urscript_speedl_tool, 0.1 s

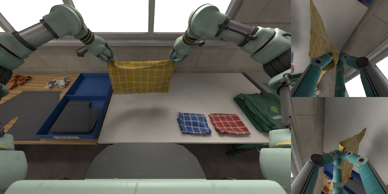R 167 276 536, -11 85 52, -33 46 -82, 0, tips 0 -5 146, 2 9 147, -8 -1 148. L -205 274 538, 25 83 50, -80 -11 59, 0, tips 0 6 147, 7 -5 149, -6 -1 148. Base. Head 0 49. Camera 1503, 0 75 66, 100 0 0

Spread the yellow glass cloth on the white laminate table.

speedl(in_tool([0.008, -0.036, 0.102, 0.03, -0.01, -0.02]), a=5) # right
rq_move(180) # right
set_thumb([0.000, 0.000, 0.000]) # right
set_index([0.000, 0.000, 0.000]) # right
set_middle([0.000, 0.000, 0.000]) # right
speedl(in_tool([-0.011, 0.056, 0.104, 0.15, -0.11, -0.08]), a=5) # left
rq_move(178) # left
set_thumb([0.000, 0.000, 0.000]) # left
set_index([0.000, 0.000, 0.000]) # left
set_middle([0.000, 0.000, 0.000]) # left
set_base([0.000, 0.000, 0.00])
set_head([0.00, 0.00])
